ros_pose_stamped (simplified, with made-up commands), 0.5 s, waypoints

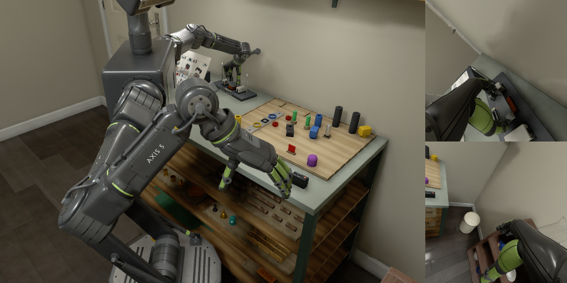R 315 -461 358, 0 0 -100, 100 0 0, 96, tips 15 -12 123, 21 106 124, 4 106 125, -13 107 122, -28 104 102. L 327 756 67, -1 0 -100, 52 -86 0, 66, tips 15 -6 124, 24 -88 125, 6 -87 125, -10 -43 55, -22 -41 51. Base. Camera 248 -975 801, -2 84 -55, 100 2 -1
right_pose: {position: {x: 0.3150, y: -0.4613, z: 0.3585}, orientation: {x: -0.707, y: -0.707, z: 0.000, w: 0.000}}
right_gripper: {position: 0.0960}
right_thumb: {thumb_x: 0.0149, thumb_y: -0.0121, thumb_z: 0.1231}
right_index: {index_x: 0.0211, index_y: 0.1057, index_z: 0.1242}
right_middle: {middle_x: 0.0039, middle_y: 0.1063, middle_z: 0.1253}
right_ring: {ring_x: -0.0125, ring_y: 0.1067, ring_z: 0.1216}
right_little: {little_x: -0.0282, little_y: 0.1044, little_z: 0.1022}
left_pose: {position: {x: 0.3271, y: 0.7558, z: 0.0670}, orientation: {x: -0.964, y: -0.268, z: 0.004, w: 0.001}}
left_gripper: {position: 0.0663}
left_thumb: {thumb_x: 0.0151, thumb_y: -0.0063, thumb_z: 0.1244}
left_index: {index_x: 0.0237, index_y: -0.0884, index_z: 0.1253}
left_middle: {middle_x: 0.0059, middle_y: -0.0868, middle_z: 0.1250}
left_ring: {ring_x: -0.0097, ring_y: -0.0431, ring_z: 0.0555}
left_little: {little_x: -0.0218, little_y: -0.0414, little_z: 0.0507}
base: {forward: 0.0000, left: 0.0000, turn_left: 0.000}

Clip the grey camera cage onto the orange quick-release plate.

right_pose: {position: {x: 0.3143, y: -0.4632, z: 0.3579}, orientation: {x: -0.707, y: -0.707, z: 0.000, w: 0.001}}
left_pose: {position: {x: 0.3269, y: 0.7548, z: 0.0575}, orientation: {x: -0.964, y: -0.268, z: 0.004, w: 0.001}}
left_gripper: {position: 0.0516}
left_thumb: {thumb_x: 0.0176, thumb_y: -0.0394, thumb_z: 0.1194}
left_index: {index_x: 0.0221, index_y: -0.0702, index_z: 0.1243}
left_middle: {middle_x: 0.0054, middle_y: -0.0717, middle_z: 0.1231}
left_ring: {ring_x: -0.0099, ring_y: -0.0433, ring_z: 0.0551}
left_little: {little_x: -0.0213, little_y: -0.0410, little_z: 0.0512}
